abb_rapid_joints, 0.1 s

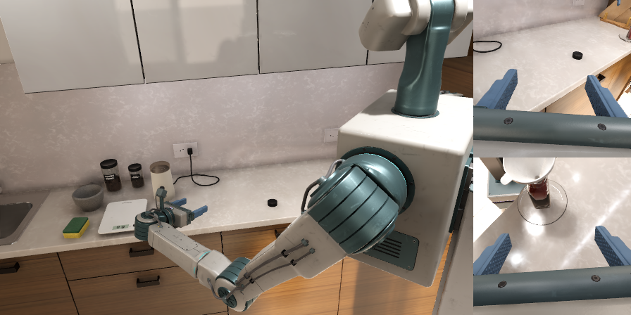R joints -12 78 47 118 -102 44, 305 -764 1058, -1 64 -76, 100 1 0, 105. L joints 36 -4 59 -106 86 -84, 696 -14 1063, 4 -98 -20, -100 -5 0, 85. Torso joints 916. Camera -77 692 1730, 57 -70 -43, -79 -61 -5
T_ROB_R: MoveAbsJ [-12.4,77.8,47.0,117.7,-101.7,43.7], vmax, fine, tool0;
T_ROB_R: g_MoveTo 105.4;
T_ROB_L: MoveAbsJ [35.6,-4.5,59.4,-105.7,86.2,-84.1], vmax, fine, tool0;
T_ROB_L: g_MoveTo 85.4;
Set_torso [916.4];

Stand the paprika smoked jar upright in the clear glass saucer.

Stop;
